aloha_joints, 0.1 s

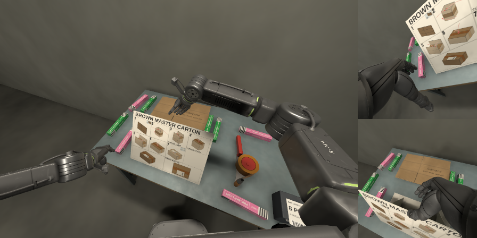R joints 73 28 -79 89 67 -66 104, 576 -2 304, -16 67 -73, 79 -36 -50, 40, tips 12 13 104, 18 66 105, 3 66 105, -10 66 102, -23 68 92. L joints 66 80 -103 132 19 -53 80, 398 285 193, 0 0 -100, -100 0 0, 81, tips 13 10 103, 18 -89 104, 3 -90 105, -11 -90 102, -24 -88 86. Torso joints 842. Base. Head -4 48. Camera 132 -4 750, 66 -4 -75, -6 -100 0
[1.145, 1.389, -1.805, 2.298, 0.340, -0.921, 1.404, 1.00, 0.013, 0.010, 0.103, 0.018, -0.089, 0.104, 0.003, -0.090, 0.105, -0.011, -0.090, 0.102, -0.024, -0.088, 0.086, 1.282, 0.491, -1.370, 1.559, 1.163, -1.156, 1.815, 0.50, 0.012, 0.013, 0.104, 0.018, 0.066, 0.105, 0.003, 0.066, 0.105, -0.010, 0.066, 0.102, -0.023, 0.068, 0.092, 0.842, 0.000, 0.000, 0.000, -0.064, 0.846]

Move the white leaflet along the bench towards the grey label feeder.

[1.145, 1.390, -1.805, 2.298, 0.340, -0.920, 1.404, 1.00, 0.013, 0.010, 0.103, 0.018, -0.089, 0.104, 0.003, -0.090, 0.105, -0.011, -0.090, 0.102, -0.024, -0.088, 0.086, 1.231, 0.487, -1.393, 1.590, 1.098, -1.126, 1.864, 0.50, 0.013, 0.013, 0.104, 0.018, 0.066, 0.105, 0.003, 0.066, 0.105, -0.010, 0.066, 0.102, -0.023, 0.068, 0.092, 0.842, 0.000, 0.000, 0.000, -0.064, 0.846]
